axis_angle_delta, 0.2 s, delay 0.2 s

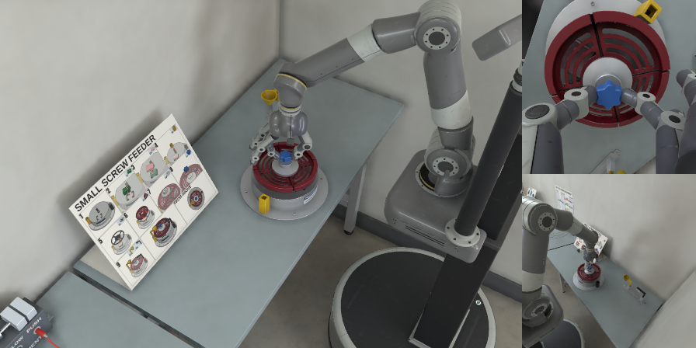R 489 152 150, 3 2 -100, 85 52 3, 28, tips 0 -27 175, 30 94 176, 0 24 177, -30 100 174. Base. Camera -130 1231 1415, 37 -56 -74, -84 -55 0

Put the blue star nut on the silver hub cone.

position: 0.0 0.1 -0.1; rotation: 0.00 0.00 -1.00 25.2; gripper: 1.3; thumb: 0.0 1.2 -0.4; index: 0.0 0.0 0.0; middle: 0.0 -1.8 -0.6; ring: 0.0 0.0 0.0
base: 0.0 0.0 0.0
